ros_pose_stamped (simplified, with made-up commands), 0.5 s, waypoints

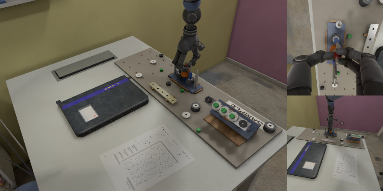R 681 -751 100, -3 3 -100, -76 65 4, 2, tips 0 -14 158, 15 10 160, -15 11 160. Base. Camera -230 -836 705, 72 25 -65, 27 -96 -7
pose: {position: {x: 0.6812, y: -0.7513, z: 0.1000}, orientation: {x: 0.420, y: -0.907, z: -0.017, w: 0.007}}
gripper: {position: 0.0023}
thumb: {thumb_x: 0.0000, thumb_y: -0.0144, thumb_z: 0.1580}
index: {index_x: 0.0152, index_y: 0.0101, index_z: 0.1598}
middle: {middle_x: -0.0152, middle_y: 0.0106, middle_z: 0.1599}
base: {forward: 0.0000, left: 0.0000, turn_left: 0.000}

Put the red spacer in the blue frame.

pose: {position: {x: 0.6812, y: -0.7510, z: 0.1021}, orientation: {x: 0.420, y: -0.907, z: -0.017, w: 0.007}}
gripper: {position: 0.0057}
thumb: {thumb_x: 0.0000, thumb_y: -0.0167, thumb_z: 0.1584}
index: {index_x: 0.0152, index_y: 0.0131, index_z: 0.1598}
middle: {middle_x: -0.0152, middle_y: 0.0127, middle_z: 0.1600}
